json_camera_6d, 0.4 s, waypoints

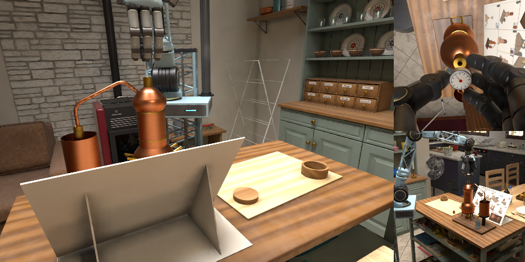R -145 -221 682, 1 96 27, 33 25 -91, 29, tips 0 -25 176, 30 18 177, 0 26 179, -30 18 177. Camera 436, -3 -96 -28
{"arm": {"position": [-0.145, -0.221, 0.682], "rotation": [0.945, -0.100, 0.313, 0.328, 0.247, -0.912], "gripper": 0.029, "thumb": [0.000, -0.025, 0.176], "index": [0.030, 0.018, 0.177], "middle": [0.000, 0.026, 0.179], "ring": [-0.030, 0.018, 0.177]}}

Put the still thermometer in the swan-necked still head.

{"arm": {"position": [-0.145, -0.211, 0.685], "rotation": [0.944, -0.120, 0.306, 0.327, 0.233, -0.916], "gripper": 0.014, "thumb": [0.000, -0.020, 0.174], "index": [0.030, 0.018, 0.177], "middle": [0.000, 0.017, 0.177], "ring": [-0.030, 0.018, 0.177]}}
